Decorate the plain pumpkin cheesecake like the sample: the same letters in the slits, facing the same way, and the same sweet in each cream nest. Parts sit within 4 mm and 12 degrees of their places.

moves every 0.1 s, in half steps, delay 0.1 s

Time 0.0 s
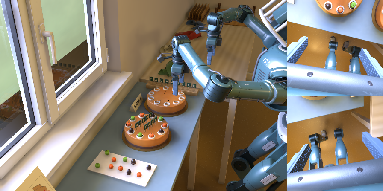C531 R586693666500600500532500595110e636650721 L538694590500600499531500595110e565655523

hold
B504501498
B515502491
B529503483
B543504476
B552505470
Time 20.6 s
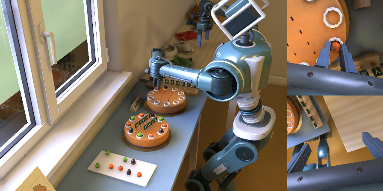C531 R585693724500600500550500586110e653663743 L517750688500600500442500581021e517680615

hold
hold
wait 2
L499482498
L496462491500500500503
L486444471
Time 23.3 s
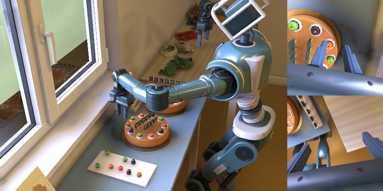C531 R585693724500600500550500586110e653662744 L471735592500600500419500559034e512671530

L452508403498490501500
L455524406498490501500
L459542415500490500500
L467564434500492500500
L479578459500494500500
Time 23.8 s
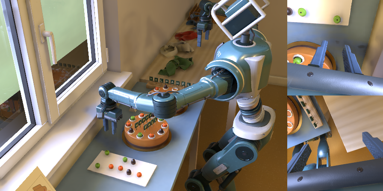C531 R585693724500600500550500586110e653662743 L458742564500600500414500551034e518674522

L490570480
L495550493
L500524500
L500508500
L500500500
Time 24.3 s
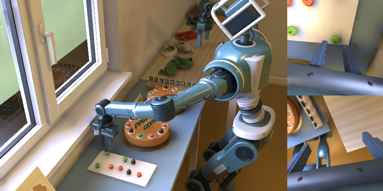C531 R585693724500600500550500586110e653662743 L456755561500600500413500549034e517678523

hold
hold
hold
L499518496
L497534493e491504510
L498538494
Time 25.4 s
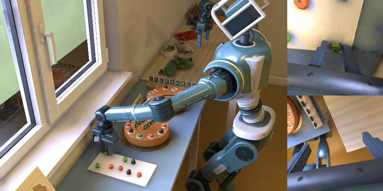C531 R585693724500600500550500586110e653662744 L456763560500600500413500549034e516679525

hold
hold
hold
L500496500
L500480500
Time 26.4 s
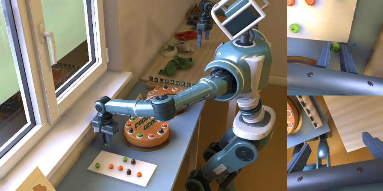C531 R585693724500600500550500586110e653662744 L457749561500600500412500548021e518675522

L537440580
L543462595
L546480604e475486538
L546492604e471486546
L548500603
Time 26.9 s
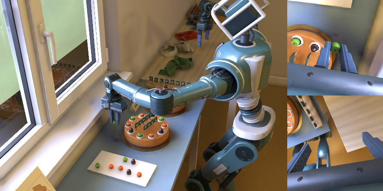C531 R585693724500600500550500586110e653662744 L466734583500600500412500548021e514671527

L548502603
L546500604
L546500604
L548500603
L548500603e477490583
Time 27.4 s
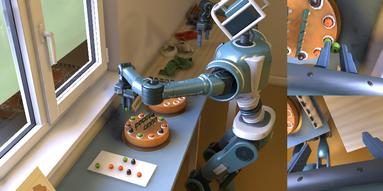C531 R585693724500600500550500586110e653663743 L479734612500600500412500548021e507670543

L548500603
L546500604
L546500604
L548500603
L548500602
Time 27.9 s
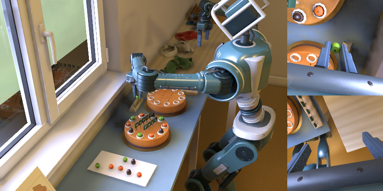C531 R585693724500600500550500586110e653663744 L492734640500600500412500548021e502669567

L546500604
L546502602
L547510600500502500500
L538534584
L529558566
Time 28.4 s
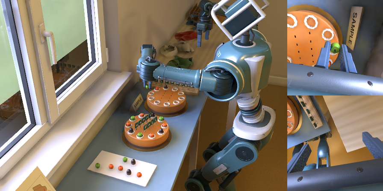C531 R585693724500600500550500586110e653663744 L504735668500600499413500549021e506671594

L515560537
L506548515
L501524502
L500508500
hold
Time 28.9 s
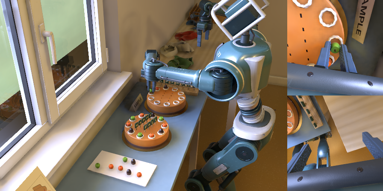C531 R585693724500600500550500586110e653663743 L509747677500600500413500549021e510678604

hold
L499508498
L499514498
L500514500
L500508500
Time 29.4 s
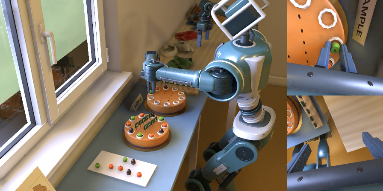C531 R585693724500600500550500586110e653663744 L508749677500600500413500549021e510679604

L500504500
L500502500500500500511
hold
L500500500
hold
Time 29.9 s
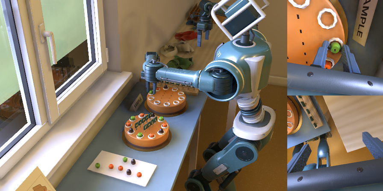C531 R585693724500600500550500586110e653663744 L508750677500600500413500549032e510679604

hold
hold
L499482498
L498462490
L495444467
L496436441e475454437
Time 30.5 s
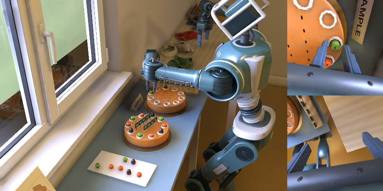C531 R585693724500600500550500586110e653663744 L508743674500600500413500549032e508675600

L492448417
L490470400
L489488392
L488496390
L488500390
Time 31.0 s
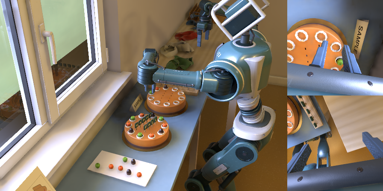C531 R585693724500600500550500586110e653663743 L506735651500600500413500549032e503669580

L487502389
L487502389
L489502388e519498393
L490500390e528496394
L488500390e537500394
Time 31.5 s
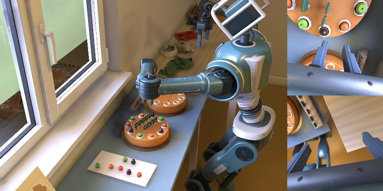C531 R585693724500600500550500586110e653662743 L503735621500600500413500549032e504669550

L489502392
L489500392
L488500390
L487500389
L488500390
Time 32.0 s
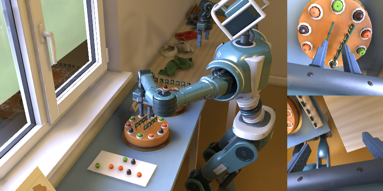C531 R585693724500600500550500586110e653663744 L500735591500600500413500549032e518671522

L489500392
L489500392
L488500390
L489500388
L488502390
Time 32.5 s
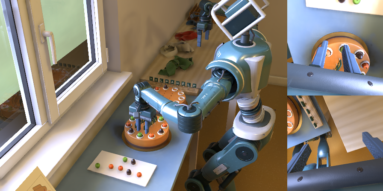C531 R585693724500600500550500586110e653663744 L497735562500600500413500549032e539675503

L488502390e573518468
L488506390
L489522399
L490542407498500501500
L491566430
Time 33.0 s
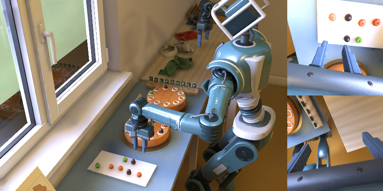C531 R585693724500600500550500586110e653663743 L495739533501600500413500549032e557678495

L494580453e506506500
L497570475
L499546492
L501524497
L500508500
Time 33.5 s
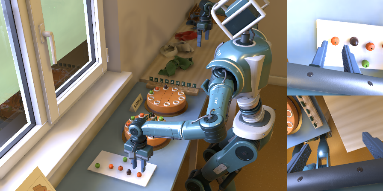C531 R585693724500600500550500586110e653662743 L494755524500600500413500549032e559679494

hold
hold
L499516503
L500532504
L501536502
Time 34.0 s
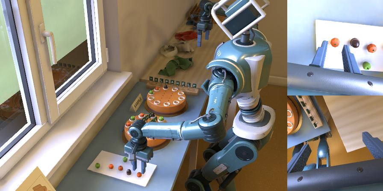C531 R585693724500600500550500586110e653662743 L494758524500600500413500549032e558678495

L502528499
L500516500
L500506500
hold
L500500500500500500487
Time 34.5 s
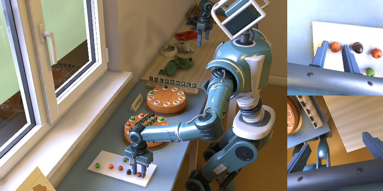C531 R585693724500600500550500586110e653662744 L494763524500600500413500549032e556678495

hold
hold
hold
L500496500
L500480500500500500497
L501460502
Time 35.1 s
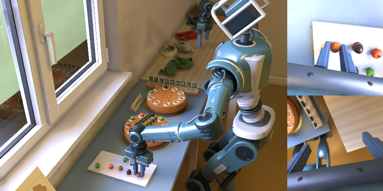C531 R585693724500600500550500586110e653662744 L494763524500600500413500549021e556678495

L501432508e523506493
L501410519e519508494
L506406543e507502497
L507416566e484498504
L509440587e465496510
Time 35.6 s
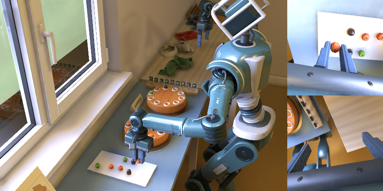C531 R585693724500600500550500586110e653663744 L494744529500600500413500549021e560679494

L511462601e450494516
L513480611
L512492614
L512500614
L513500613
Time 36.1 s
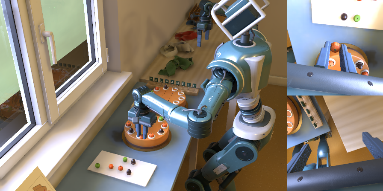C531 R585693724500600500550500586110e653662744 L497734556500600499413500549021e545676499

L513500613
L514500615
L513500613
L511500612e425480582
L511500612e430478593
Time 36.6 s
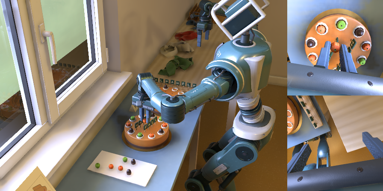C531 R585693724500600500550500586110e653663744 L501734590500600499413500549021e519671521

L511498612
L513500611502500499500
L513500611
L513500611
L513498613
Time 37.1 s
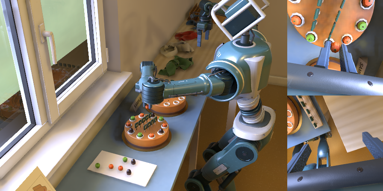C531 R585693724500600500550500586110e653663744 L503734617500600499413500549021e507668543

L513500613e481496613
L513500611e490496610
L513502613e499498610
L512510610
L509536591
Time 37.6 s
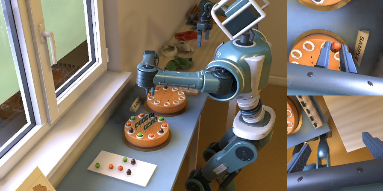C531 R585693724500600500550500586110e653663744 L507735651500600500413500549021e503668580

L506558569
L502560538
L500546515
L499528503
hold
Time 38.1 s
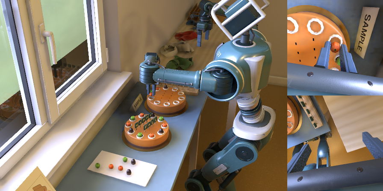C531 R585693724500600500550500586110e653663744 L508746663500600500413500549021e505675591

hold
hold
hold
hold
L500508500
L500514500
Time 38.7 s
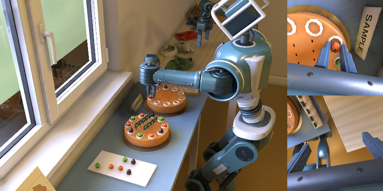C531 R585693724500600500550500586110e653663744 L508748663500600500413500549021e505676591

L500514500
L500508500
hold
L500502500500500500510
hold
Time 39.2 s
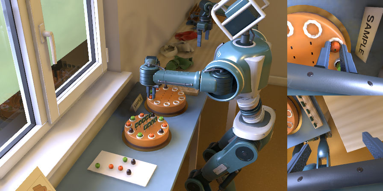C531 R585693724500600500550500586110e653663744 L508750663500600500413500549022e505677591

hold
hold
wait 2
L499482498
L499464492500500500503
L495446472
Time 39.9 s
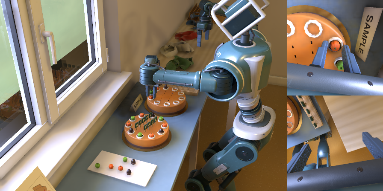C531 R585693724500600500550500586110e653663744 L508748663500600500413500549031e505676591

L489436446
L484448422
L483470405
L480486398
L479494394
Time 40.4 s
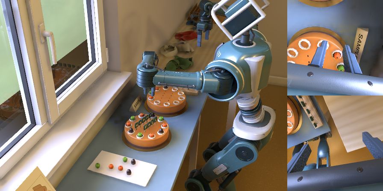C531 R585693724500600500550500586110e653663743 L505736644500600500413500549034e502669573

L479500394e511496399
L478502392e519494397
L479500394
L480500396
L479500394
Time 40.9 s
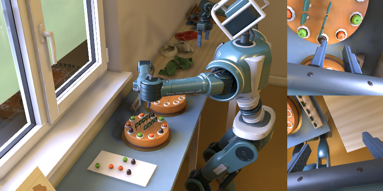C531 R585693724500600500550500586110e653662744 L499735613500600501413500549034e508669540

L480500392
L480500392
L480500396
L478500397
L479500394
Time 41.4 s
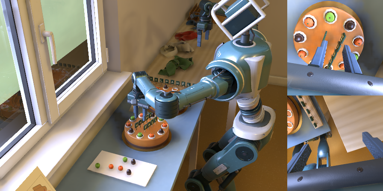C531 R585693724500600500550500586110e653662744 L494735587500600500413500549034e520671520

L479500394
L481502393
L481502393
L480500396
L477502395
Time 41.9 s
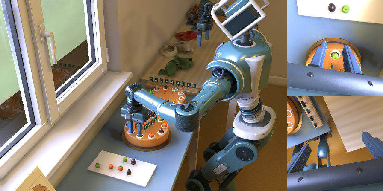C531 R585693724500600500550500586110e653662744 L489735558500600500413500549034e537674504

L480508396e549512476
L482524402e541514484
L483544410
L486566434
L491578456
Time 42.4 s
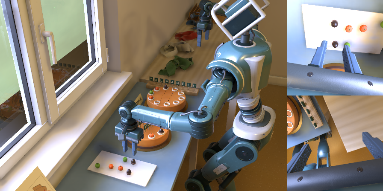C531 R585693724500600500550500586110e653662744 L484742532501600501413500549034e549677498

L494566479
L497546493
L500524500
hold
hold
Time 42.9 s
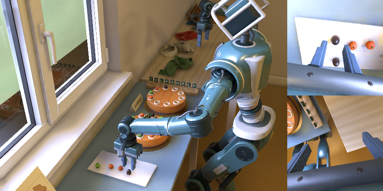C531 R585693724500600500550500586110e653662743 L483755528501600500413500549034e547676499

hold
hold
L499518496
L498534494
L497536497
L497530499
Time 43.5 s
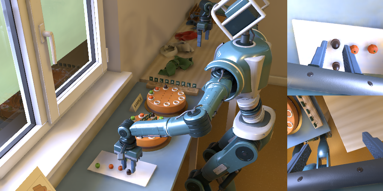C531 R585693724500600500550500586110e653662744 L483761528501600500413501549034e545676500

L500516500
hold
hold
L500500500501500502485
hold
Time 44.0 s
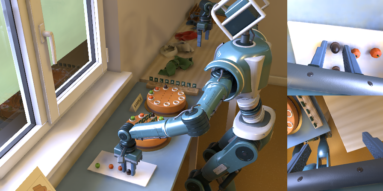C531 R585693724500600500550500586110e653662744 L483763528500600500413500549034e544676500

hold
hold
L500496500
L500480500
L501460502
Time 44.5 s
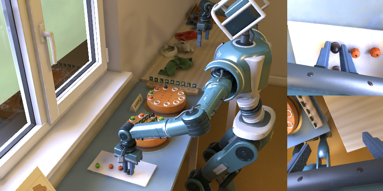C531 R585693724500600500550500586110e653662744 L483762528500600500413500549021e545676500

L503430507
L506408519e523510493
L512406540
L517418564
L524440585499500498500
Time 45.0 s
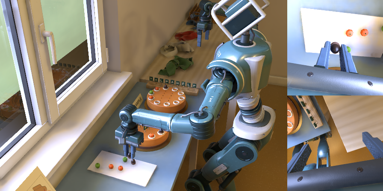C531 R585693724500600500550500586110e653662744 L484742534499600500413499549021e549677498

L528462601
L528482607
L529494609
L530500611
L532500610
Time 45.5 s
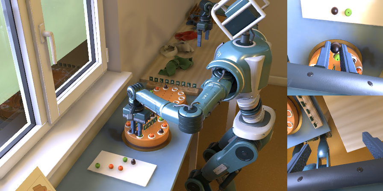C531 R585693724500600500550500586110e653662744 L492734565500600500413500549021e536674505

L532500610
L530500611
L530500611e430480573
L532500610
L530498611
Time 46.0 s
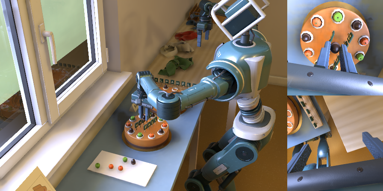C531 R585693724500600500550500586110e653663744 L500734591500600500413500549021e521671518

L532500610
L531500608
L530500611
L529500609e466490613
L531500608
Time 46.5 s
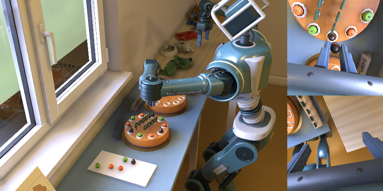C531 R585693724500600500550500586110e653663744 L508734621500600500413500549021e506668545

L531502608
L530510606
L523534590
L518558571502500499500
L511560539
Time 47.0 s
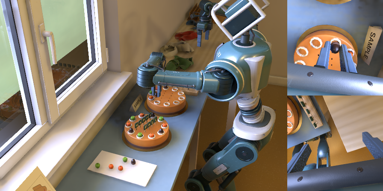C531 R585693724500600500550500586110e653663744 L515739648500600499413500549021e502669575

L504548516
L499526503
L499508498
hold
hold
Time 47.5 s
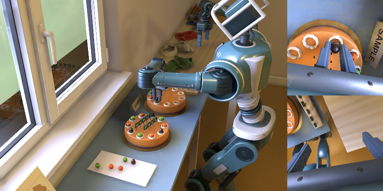C531 R585693724500600500550500586110e653663744 L516748652500600500413500549021e503675581

L500508500
L500514500
L500514500
L498508501
hold
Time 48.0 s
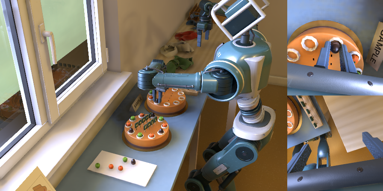C531 R585693724500600500550500586110e653663744 L516750652500600500413500549021e503676581

L500502500500500500510
hold
hold
hold
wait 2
L499480496
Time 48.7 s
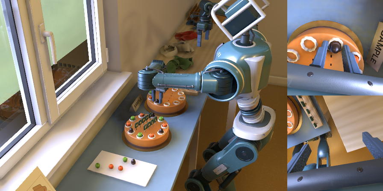C531 R585693724500600500550500586110e653663744 L516750652500600500413500549031e503676581

L494460491500500500503
L482444473e497460465
L471438449e496458443
L456450427498498501500
L445468412
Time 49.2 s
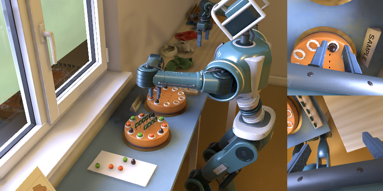C531 R585693724500600500550500586110e653663744 L511738644500600500413500549034e502670573

L442486405499498498500
L443496407
L442500405500498500500
L442500405
L441500403498498501500
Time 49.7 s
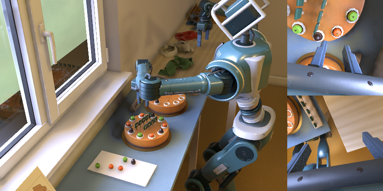C531 R585693724500600500550500586110e653662744 L496735619500600501412500547034e505669548

L440500404498496501500e532500424
L440500404e532500435
L440500405e532502442
L442500405500498500500
R500500500 L442500405
